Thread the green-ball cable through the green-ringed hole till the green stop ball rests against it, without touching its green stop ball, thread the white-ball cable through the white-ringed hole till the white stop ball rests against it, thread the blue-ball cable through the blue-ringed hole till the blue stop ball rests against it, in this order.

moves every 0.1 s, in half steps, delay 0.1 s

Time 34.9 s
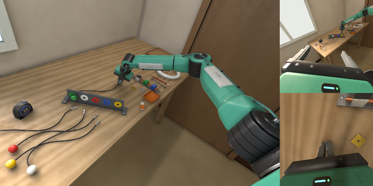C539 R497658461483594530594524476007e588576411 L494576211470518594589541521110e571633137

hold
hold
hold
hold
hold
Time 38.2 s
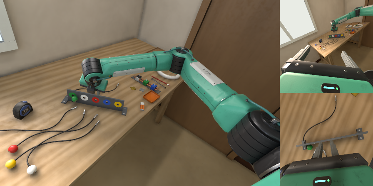C539 R469634398497589545599508490025e558571404 L494576211470518594589541521110e571633137

R470564428509494489500
R477574449509496489500
R483566462506496492500
R489542475505496496500
R498516488
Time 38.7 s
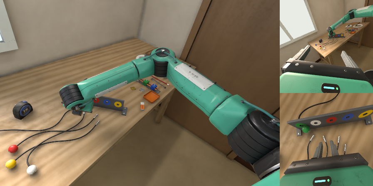C539 R462647382502585552600501495025e539572394 L494576211470518594589541521110e571633136

R502502496
hold
hold
hold
R502514496500506500500
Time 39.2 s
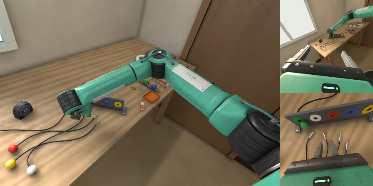C539 R461651380502585553600500496025e537573393 L494576211470518594589541521110e572633136

R502530496500512500500
R502534496500510500500
R503526497
hold
R503502500
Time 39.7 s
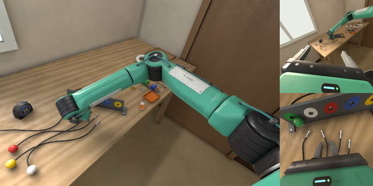C539 R461658379506585553600499490025e534575391 L494576211470518594589541521110e571633136

hold
hold
R502496499500500500474
hold
hold
hold
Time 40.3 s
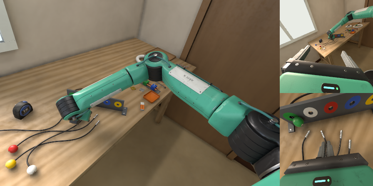C539 R461658379506585553600500490003e534575391 L494576211470518594589541521110e571633136

R502494499
R501476502
R500458506501502502500e503484503
R493450519501506502500
R488454532502508499500
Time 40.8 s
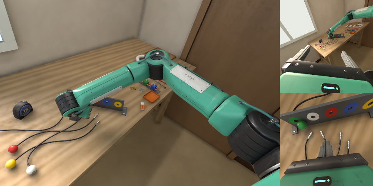C539 R460653380505585553599500489003e535574391 L494576211470518594589541521110e571633136

R486466536502508499500
R486480530500508500500
R494490518
hold
R503496500
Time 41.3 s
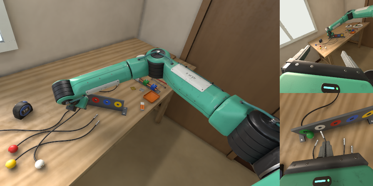C539 R457648388509585552599499483003e535572391 L494576211470518594589541521110e571633136

hold
hold
R502496506500502500500
R502494512500504500500
R503494516500504500500
R503496516
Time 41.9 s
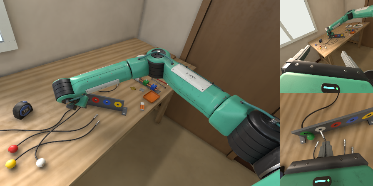C539 R457647389510585552598499482003e535572391 L494576211470518594589541521110e571633136

R501496517
R500496521
R499498527501498502500
R500500531
R502500533500498500500
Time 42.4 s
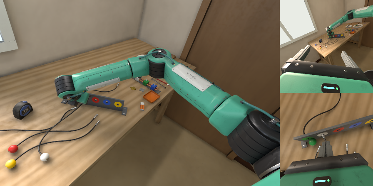C539 R456647395510585553598500482003e536572392 L494576211470518594589541521110e572633136

R500498531500498500500
R500496518
hold
hold
hold
hold
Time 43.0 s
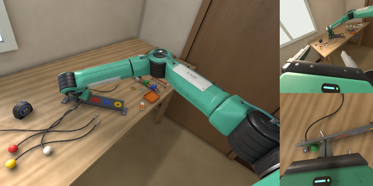C539 R456648401509585553599500483003e538573393 L494576211470518594589541521110e572633136

R503498500500500500525
hold
hold
R503496497
R502482496497498505500
R500460494491494511500
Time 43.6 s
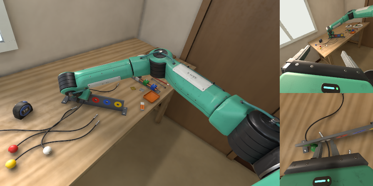C539 R456648401509585553599499483028e538573393 L494576211470518594589541521110e572633136

R505440496485492516500
R506432500481492521500
R508442509478492524500
R508466519478490524500
R509486529478490524500
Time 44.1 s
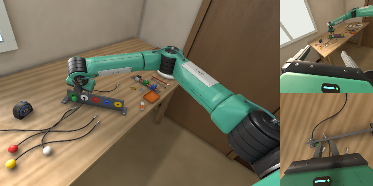C539 R457635401493591540599513489028e550570401 L494576211470517594589541521110e572633136

R510494533478490524500
R511494535478490524500
R513494534480490522500
R509494526483492517500
R506496513
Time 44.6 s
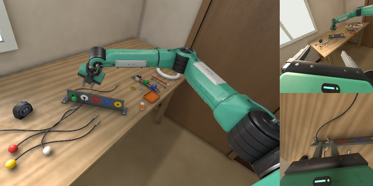C539 R459633409471593521595531493028e567571408 L494576211470518594589541521110e571633136

hold
hold
hold
hold
hold
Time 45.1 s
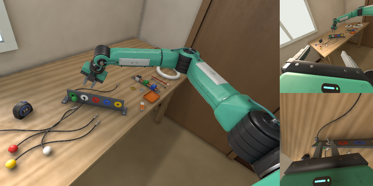C539 R459633411468593516594534493028e570571408 L494576211470518594589541521110e571633136

R503498497
hold
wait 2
R496522498495498507516
R490546498491496511500
R487560498488494513500
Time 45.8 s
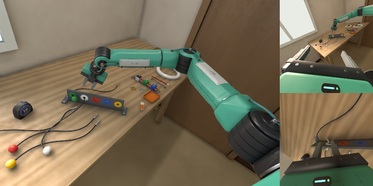C539 R459634411466593515593535493032e570572408 L494576211470518594589541521110e572633136

R486560496488494513500
R489554496489496515500
R492544497492496512500
R496524498495498507500
hold
